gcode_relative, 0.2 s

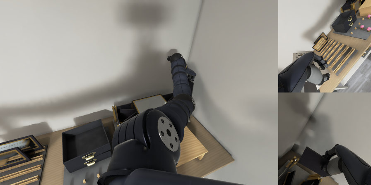R -147 -857 295, -10 4 -99, -86 -50 6, 1, tips 15 38 124, 24 53 126, 6 53 125, -10 43 56, -22 41 51. L 661 129 281, 4 0 -100, -23 97 -1, 17, tips 15 -31 124, 24 -63 125, 7 -63 125, -10 -40 66, -22 -39 59. Base. Head -81 37. Camera 63 -86 767, 12 -79 -60, -99 -15 0

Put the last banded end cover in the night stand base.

T1 G91 G1 X0.1 Y-1.1 Z-6.4 A0.5 B0.0 C-0.5 S0.0
T2 G91 G1 X0.0 Y0.0 Z0.0 A0.0 B0.0 C0.0 S17.3
